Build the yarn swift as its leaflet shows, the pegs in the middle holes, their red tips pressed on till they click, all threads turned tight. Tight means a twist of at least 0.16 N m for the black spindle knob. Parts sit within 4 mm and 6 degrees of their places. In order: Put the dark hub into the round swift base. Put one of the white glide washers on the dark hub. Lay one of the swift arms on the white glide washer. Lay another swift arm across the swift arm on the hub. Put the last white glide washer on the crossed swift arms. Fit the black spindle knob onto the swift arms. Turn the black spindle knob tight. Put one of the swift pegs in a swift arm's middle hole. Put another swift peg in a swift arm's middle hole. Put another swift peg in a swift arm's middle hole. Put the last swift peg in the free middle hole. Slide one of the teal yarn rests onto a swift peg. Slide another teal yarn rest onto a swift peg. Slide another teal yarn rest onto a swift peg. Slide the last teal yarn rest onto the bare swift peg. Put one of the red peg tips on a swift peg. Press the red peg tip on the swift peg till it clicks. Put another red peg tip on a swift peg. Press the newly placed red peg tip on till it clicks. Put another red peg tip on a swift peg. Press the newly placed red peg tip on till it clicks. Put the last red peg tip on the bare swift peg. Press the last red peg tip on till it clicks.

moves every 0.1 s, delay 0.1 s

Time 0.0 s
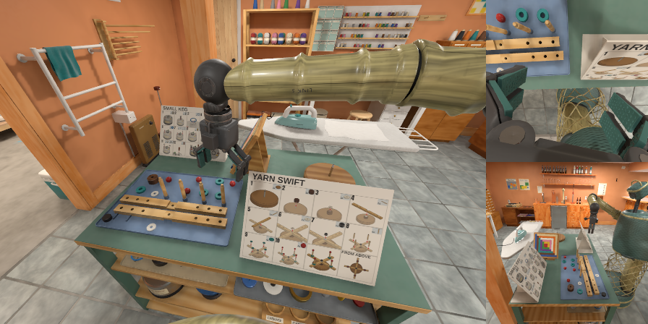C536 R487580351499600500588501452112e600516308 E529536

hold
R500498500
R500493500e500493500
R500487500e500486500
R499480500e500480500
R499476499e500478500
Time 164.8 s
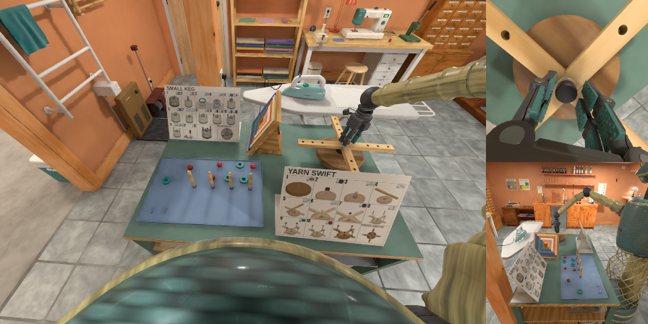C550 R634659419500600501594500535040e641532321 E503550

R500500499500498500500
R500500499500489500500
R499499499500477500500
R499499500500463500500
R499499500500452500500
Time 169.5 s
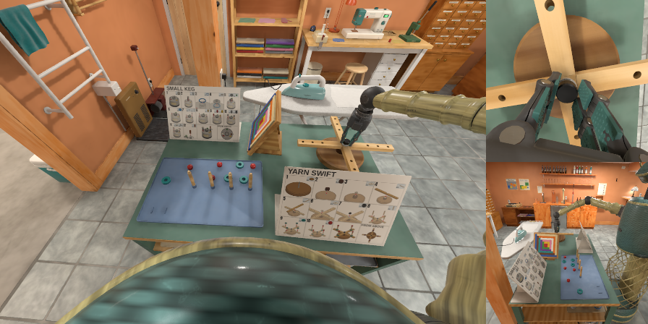C550 R634659419499600500574501433029e660558310 E503550

R499500500500551499500
R499500500500500500500
hold
hold
hold
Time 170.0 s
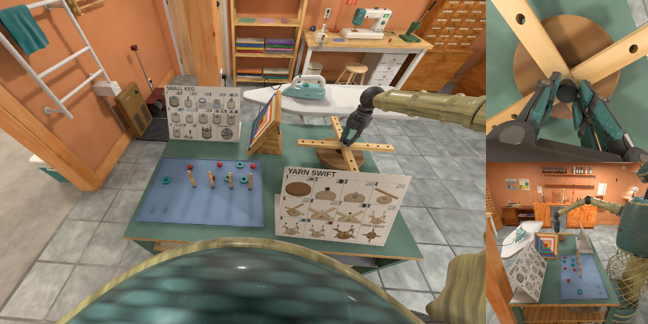C550 R634659419499600500560500420029e659558310 E503550

hold
R499499500500500500500
R499499500500504500500
R499499500500509500500
R499499500500512500500
R499499500500512500500
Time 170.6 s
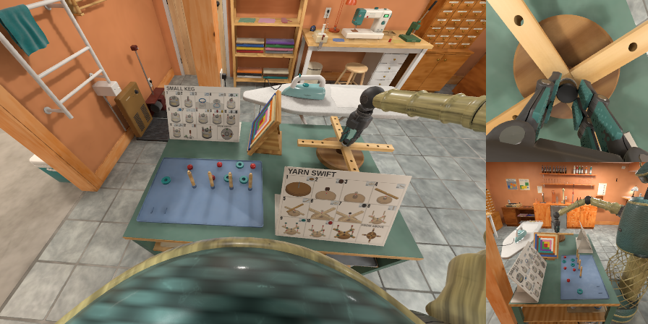C550 R634659419499600500553500416029e659557310 E503550

R499499500500508500500
hold
hold
R499499500500504500500
R499499500500507500500
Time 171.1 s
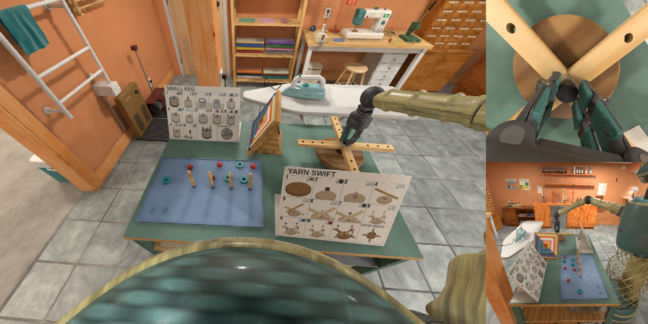C550 R634659419499600500545500411029e659557310 E503550

R499499500500509500500
R499499500500509500500
hold
hold
R499499500501501500514
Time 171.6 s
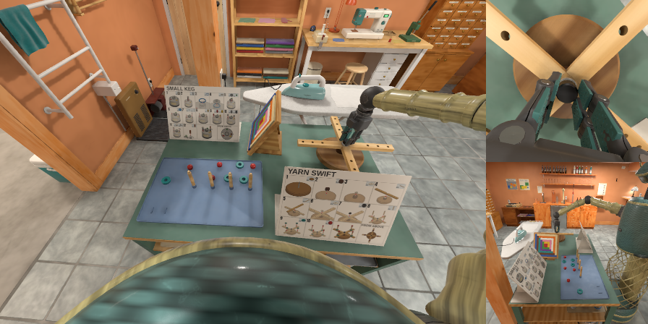C550 R634659419499600499535500406029e659557310 E503550

hold
hold
hold
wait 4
R500500499
hold
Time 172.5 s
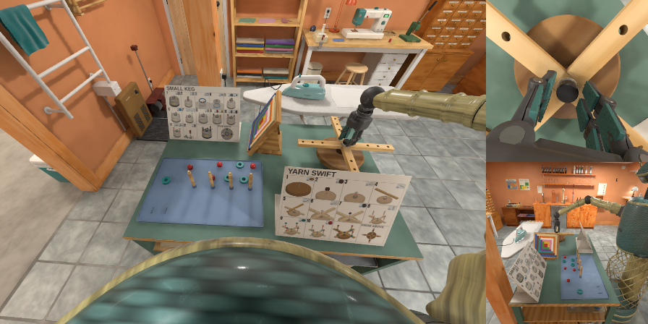C550 R634659419499600500534501406043e659557310 E503550

hold
hold
R499492500
R499483500
R495471498
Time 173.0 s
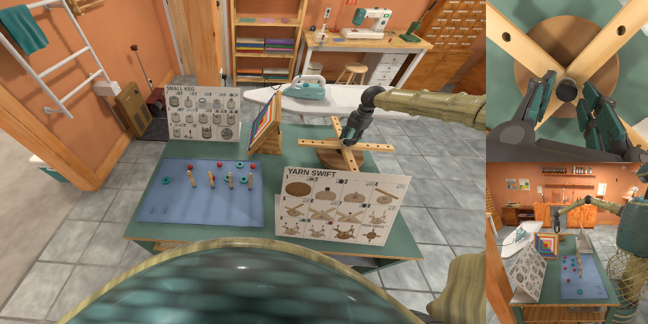C550 R634655419499600500534501406043e660555309 E503550

R490465495
R480462492499498499500
R470466488499495499497
R459475484500492500500
R454486481500489500500
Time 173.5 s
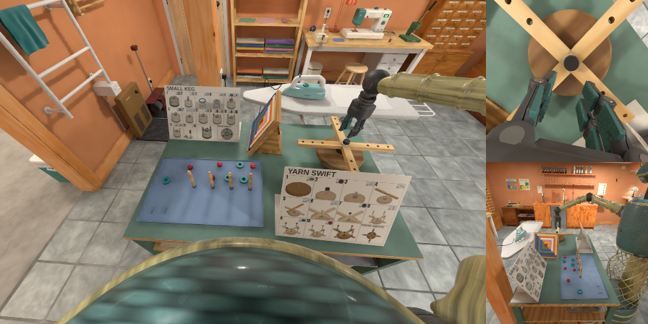C550 R622638414500600500541500409040e661547305 E503550

R451493480499487500500
R449497480499486500500
R448499480499486501500
R450498479500486501500
R450498479500485501500
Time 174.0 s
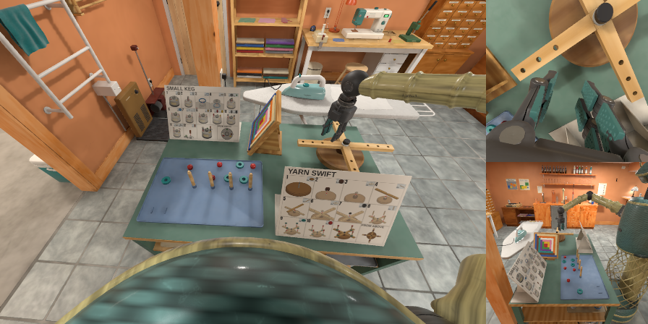C550 R596636403500600500562500422040e658542307 E503550

R450498480500485500500
R450499480499484500500
R449499479499484500500e488498514
R450499479499484501500e486497515
R451498480500485501500e484495516
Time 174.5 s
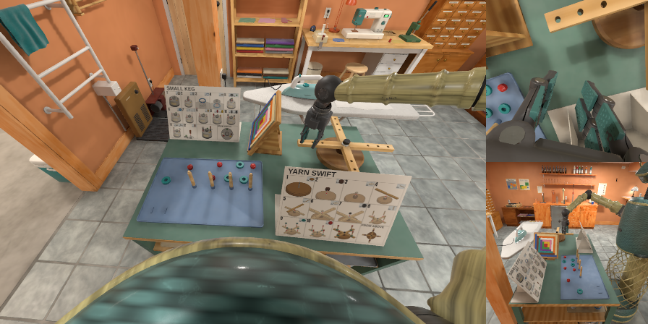C550 R569636392500600500582500443040e651539314 E503550

R450498480500485501500
R450498480500485500500
R450498480500484500500
R450498479499485501500
R451499479499486501500
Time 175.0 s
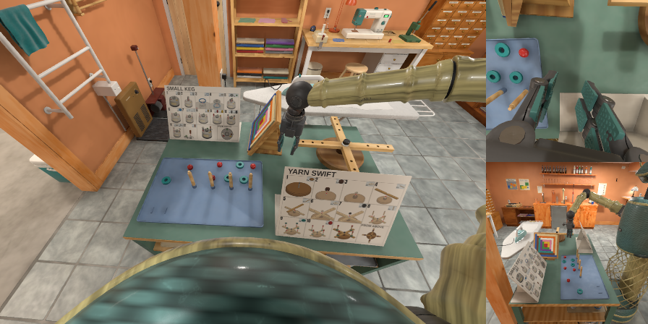C550 R542635382500600500595500469040e640536325 E503550

R450499480500486500500
R450499480500487500500
R452500481500488501500
R458507483500490501500
R466517485500492500500e474510520
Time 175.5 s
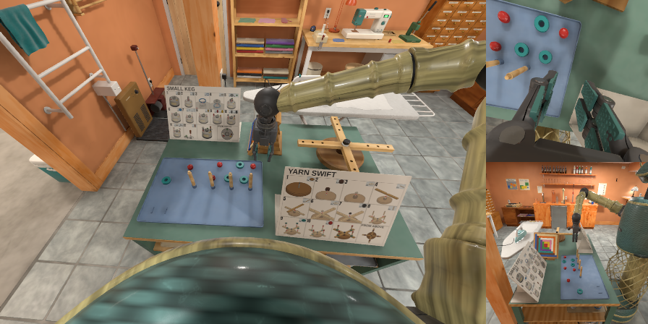C550 R517636371500600501600500491040e623533336 E503550

R477526490e481516517
R487530495e487518513
R495526498500500501500e493514508
R499519499
R500509500
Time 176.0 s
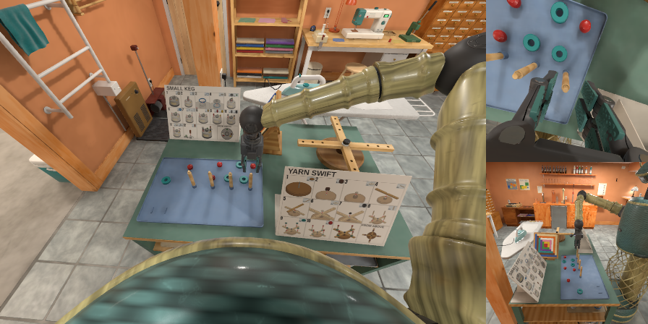C550 R510649368500600500600500495040e616540343 E503550

hold
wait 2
R498500500 B500500499
R496500500500499500500 B500500495
R496500500 B500500490
R498500500 B500500489
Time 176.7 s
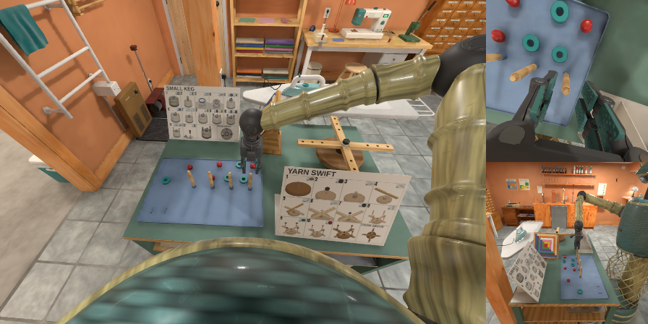C550 R509650369500600500600500496040e615540343 E503550

R498500500 B500500492
R495500500500499500500
R493500500
R493500500500499500500
R495499500500499500500
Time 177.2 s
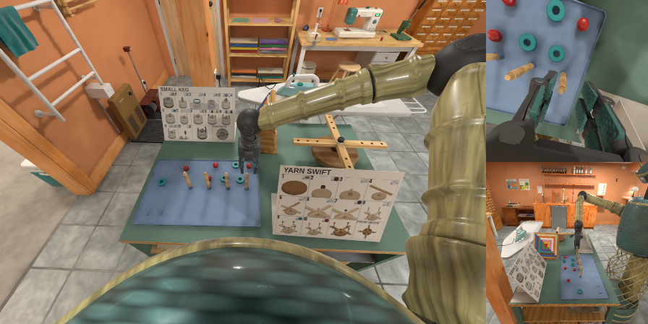C550 R507650369500600500600500497040e613541344 E503550

hold
hold
hold
R500505500
R500511501
R500516502
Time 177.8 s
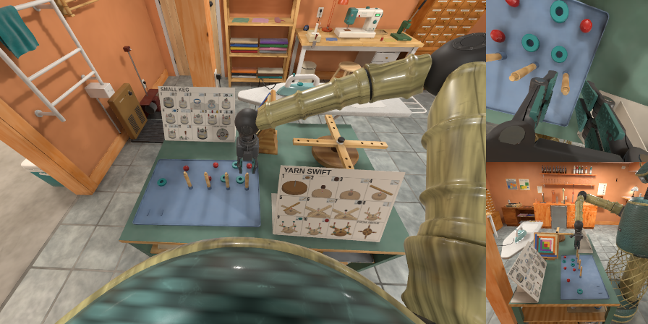C550 R506651369500600500600500498040e612542345 E503550

R500517502
R500517501
R500516500
R500515499
R500511500
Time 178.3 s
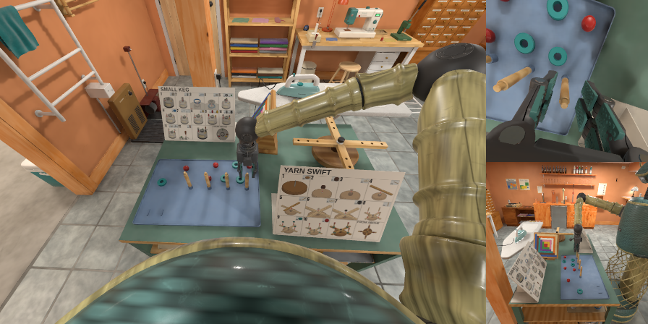C550 R506660369500600500600500498040e610547347 E503550

R499506500
hold
hold
R500499499500500500472
hold
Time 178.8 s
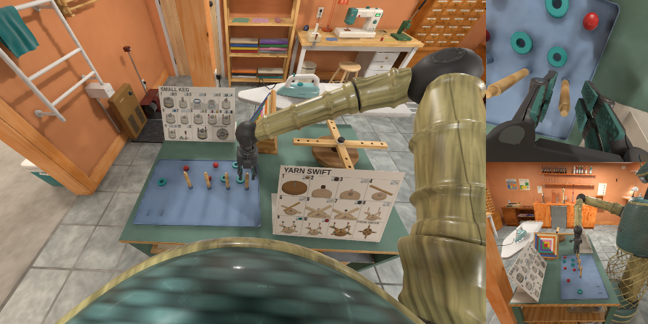C550 R506662369500600500600500498040e610548348 E503550

R500500500
hold
hold
hold
R500500500500500500496
hold
R500501500
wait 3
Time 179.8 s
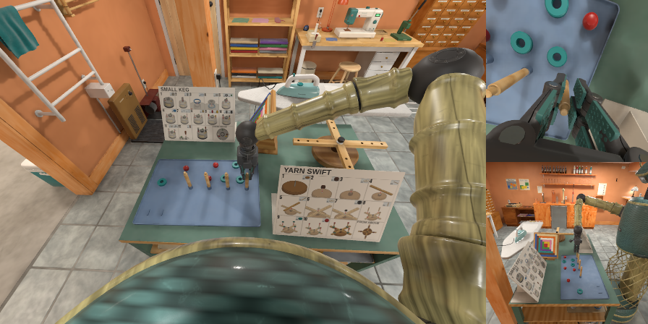C550 R506662369500600500600500498015e610548348 E503550

hold
R500493500
R501483500
R502470501
R506460502
R515456505499501500500
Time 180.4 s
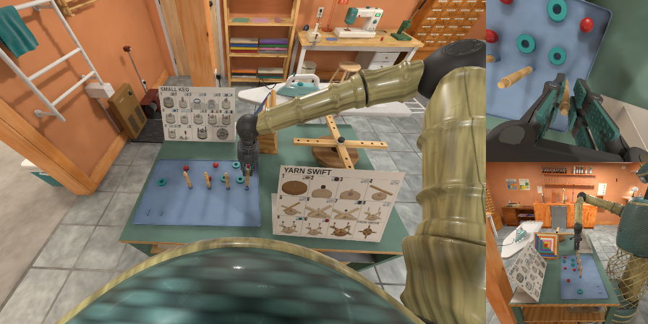C550 R508651370500600501600500498015e613541344 E503550

R526458509499503500500e528482479
R539467513500505500500e536489475
R547479515500506499500
R551488516500507499500
R552494517500508500500
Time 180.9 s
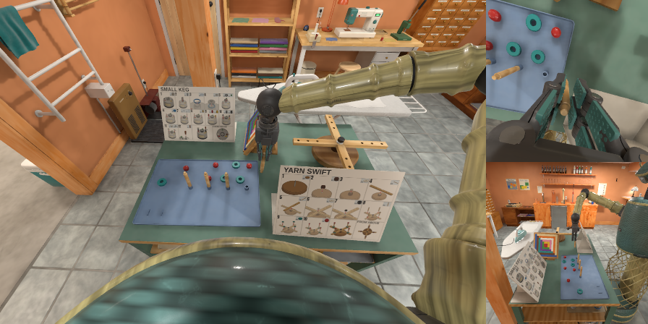C550 R528635376500600500599500489015e631535331 E503550

R553496517500509500500
R553495517500509499500
R553495517500509499500
R552495517500509499500
R552495517500509499500e526508476
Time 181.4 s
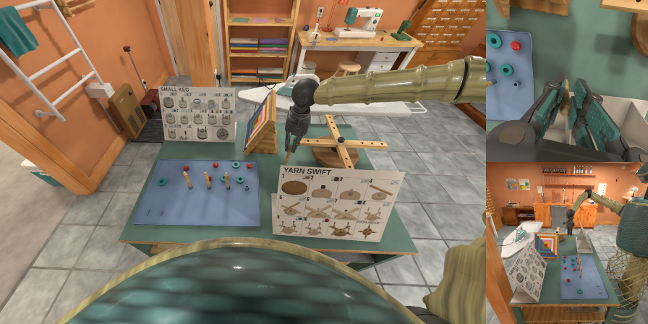C550 R557633386499600500596501472015e648537317 E503550

R552495517500509499500
R553495517500509500500
R553495517500510500500
R552495517500510499500
R551495517500509499500
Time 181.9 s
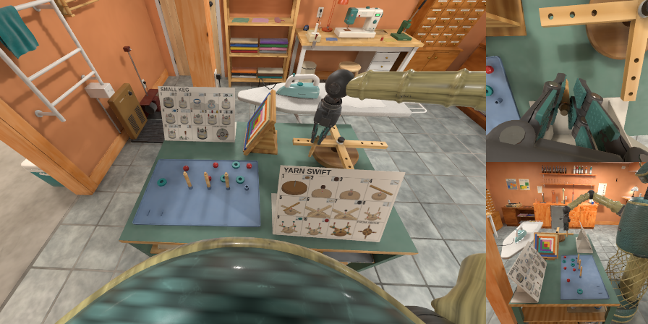C550 R586630395499600500590501456015e659541305 E503550

R552495517500510499500
R552494517501510499500
R552494517501509499500
R552495517500509499500
R552495517500510499500
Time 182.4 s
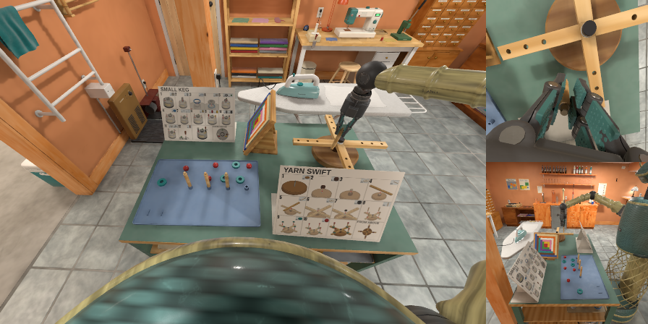C550 R615628404499600500581500441015e664543298 E503550

R551495517500510499500
R552495517500509500500
R552495517501508500500
R552494517501508499500
R552494517500508499500
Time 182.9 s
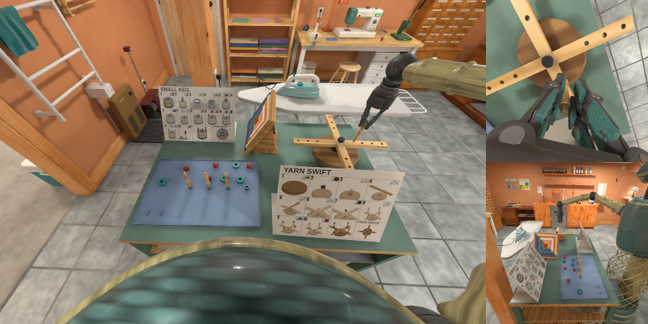C550 R643625413499600500570501428015e665545297 E503550

R552494517500508499500
R550496517501508499500
R545502515501507499500
R538510513500505499500
R525523509
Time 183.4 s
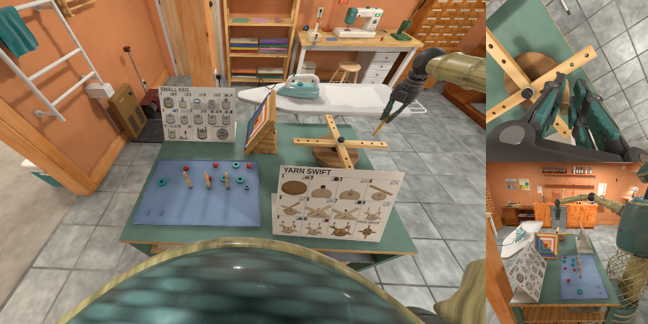C550 R669626421499600500560500420015e663549303 E503550

R513530506
R505527502501500499500
R500519501
R498509500
hold
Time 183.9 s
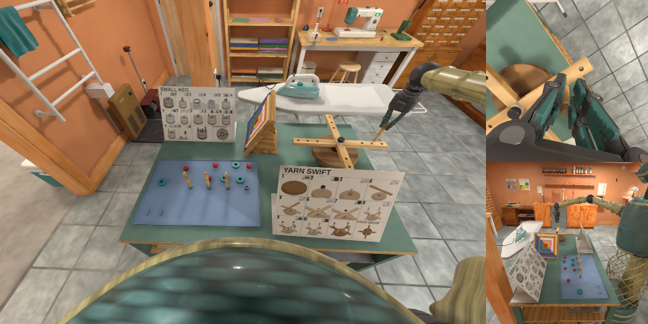C550 R673638422499600500559500419015e662554305 E503550

hold
hold
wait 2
R498498499
hold
hold
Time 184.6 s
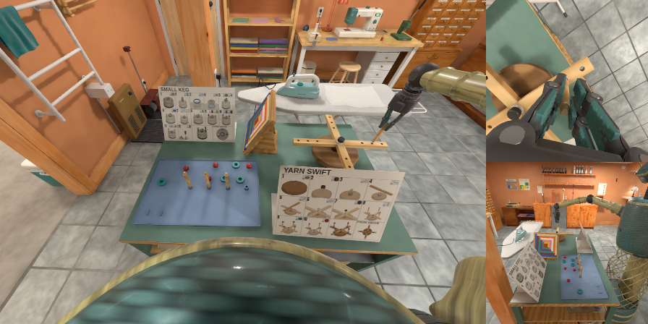C550 R673638422499600500559501419015e662554305 E503550

hold
R498501500501500499500
R498503500502500498500
R498504500501500498500
R498505499
R499506500
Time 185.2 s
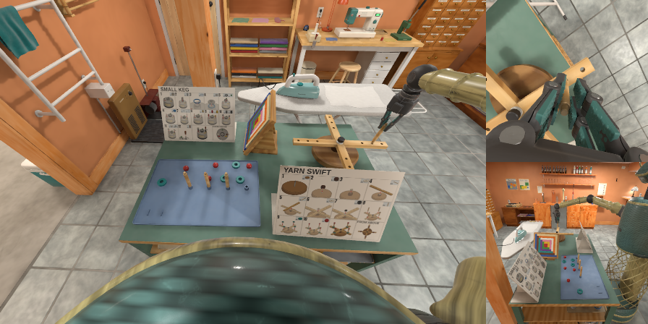C550 R672639423501600502559500419015e662554305 E503550

R499505500
R499503500
hold
hold
hold
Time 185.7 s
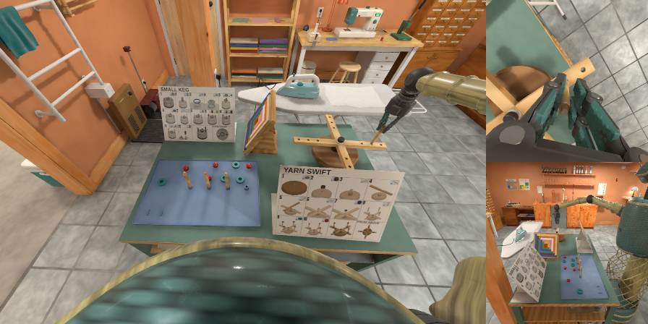C550 R672641422502600502559500419015e662555305 E503550

R499497499
R499495499
R500495500
R500495500
R499494500
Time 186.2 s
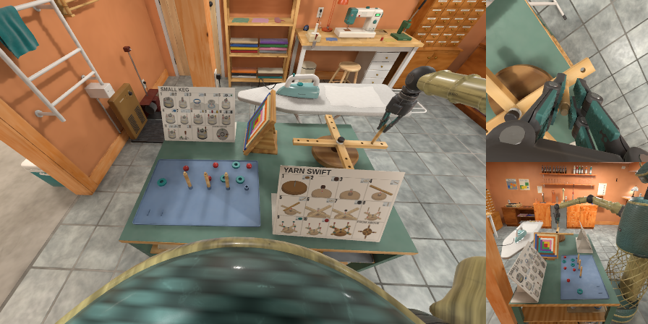C550 R673640422501600501559500419015e662554305 E503550

R499492500
hold
R499497499
hold
R499499500
R499500500
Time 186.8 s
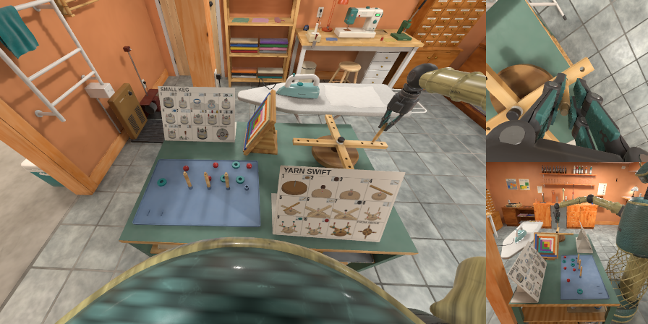C550 R672638422501600502559500419015e662553304 E503550

R499503501
R500506501
R500507501
R499507500
R499503500501500499500
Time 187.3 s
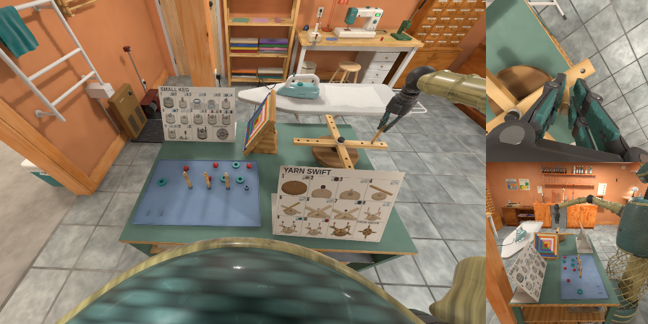C550 R673641423501600501559500419015e662555305 E503550

hold
hold
hold
R499498499
R499496499
R499495500
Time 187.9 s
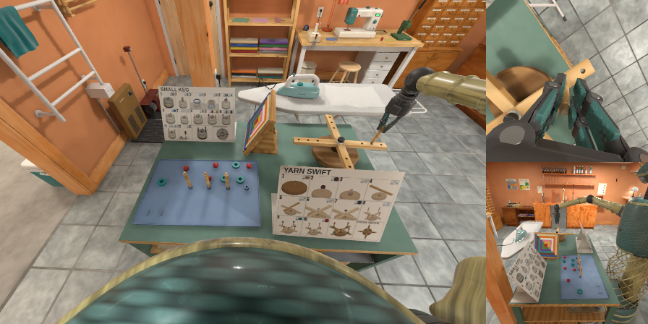C550 R673641423502600502559500419015e662554305 E503550

R499495500
R499494500
R499492500
hold
hold
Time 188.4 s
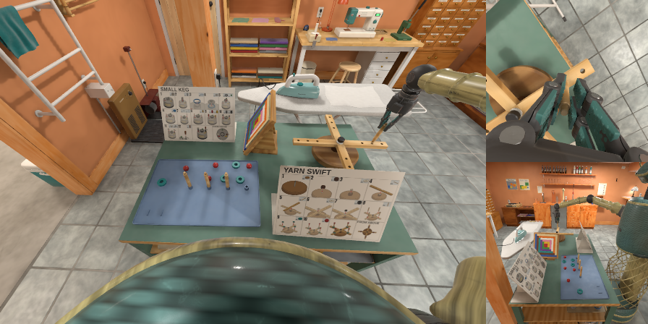C550 R673638423502600502559500419015e662553304 E503550

hold
R499500498499500501500
R499501497498500501500
R499503498498500501500
R499505499
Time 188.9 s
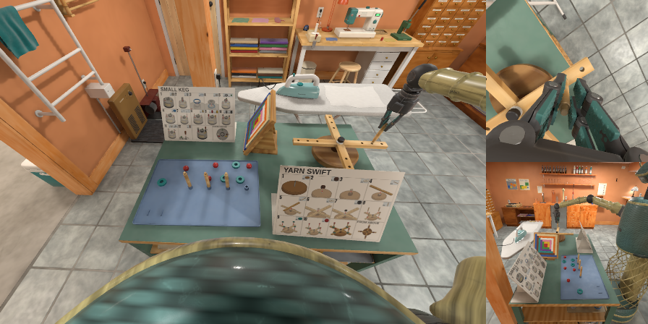C550 R673639422501600500559500419015e662554305 E503550

R499506499
R499505499
hold
hold
hold
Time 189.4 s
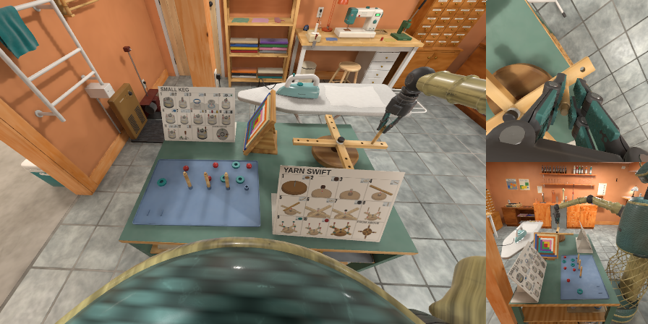C550 R672641422501600500559499419015e662555305 E503550

R499502500
R499505500
R499507500
R499506500500500500525
hold
hold
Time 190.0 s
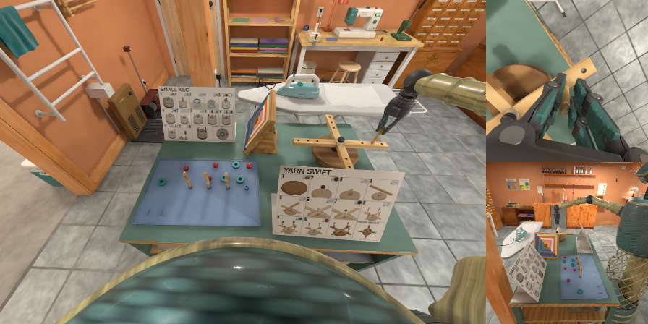C550 R672644422501600500559499419029e662556306 E503550

hold
hold
hold
R500492500
R499482500
